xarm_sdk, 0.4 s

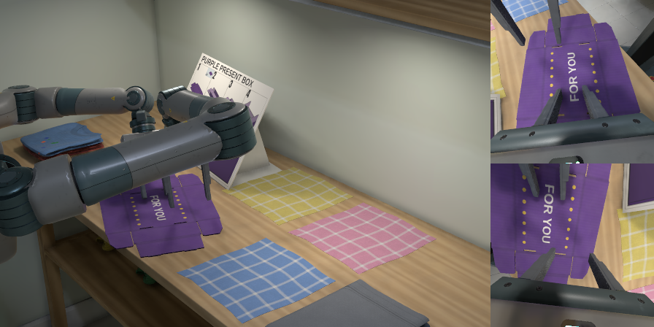R 587 -135 859, 7 -4 -100, 86 -51 8, 83. L 598 20 820, -27 -51 -82, -89 46 0, 50. Base. Camera -564 -1524 1754, 64 65 -41, 71 -71 -3
right.set_servo_cartesian([587.3, -135.4, 858.9, 175.5, -0.3, 59.1])
right.set_gripper_position(549)
left.set_servo_cartesian([598.3, 19.6, 819.7, -179.9, -34.9, -117.7])
left.set_gripper_position(331)
base.move(0.0, 0.0, 0.0)

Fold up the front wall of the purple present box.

right.set_servo_cartesian([520.2, -117.7, 861.1, 168.8, 0.0, 58.9])
right.set_gripper_position(519)
left.set_servo_cartesian([588.9, 19.8, 815.7, -180.0, -34.9, -117.6])
left.set_gripper_position(332)
base.move(-0.1, 0.0, 0.0)
